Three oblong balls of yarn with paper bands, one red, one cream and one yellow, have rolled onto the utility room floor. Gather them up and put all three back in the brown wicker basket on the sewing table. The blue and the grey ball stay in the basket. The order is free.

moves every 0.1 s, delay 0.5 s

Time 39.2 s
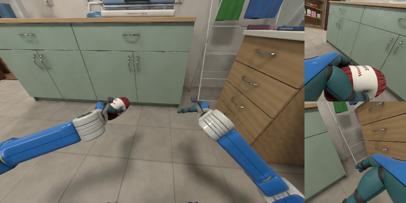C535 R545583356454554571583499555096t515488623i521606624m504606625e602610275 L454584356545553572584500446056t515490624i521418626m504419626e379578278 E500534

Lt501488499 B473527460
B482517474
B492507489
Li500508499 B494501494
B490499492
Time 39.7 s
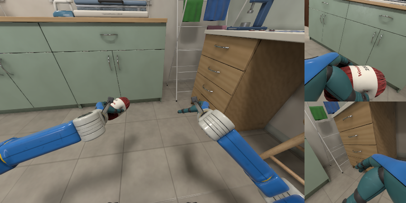C534 R546583357454553571583499555096t515488623i521606624m504606625e603610275 L455584357545553572584500446056t515490624i521418626m504419626e380578278 E500534

B480500485
B471500478
Lm501506499 B463500472
B455500466
B448500460
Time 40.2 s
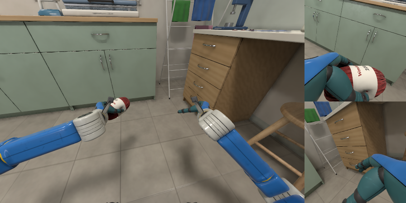C535 R546584356454554571584499555096t515488623i521606624m504606625e603610274 L455584356545553572584500446055t515490624i522419625m504419626e380578278 E500534

Lm500506499 B442500455
B438501451
B432502446
B429502444
B426501443
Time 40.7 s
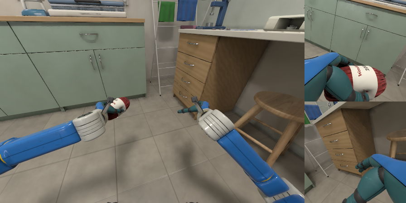C535 R545583356454554571583499555096t515488623i521606624m504606625e603610275 L455584356545553572584500446055t515490624i522419625m504419626e380578278 E500534

B426501442
L500498499 B426502442
B425502441
B427502443
B429501445
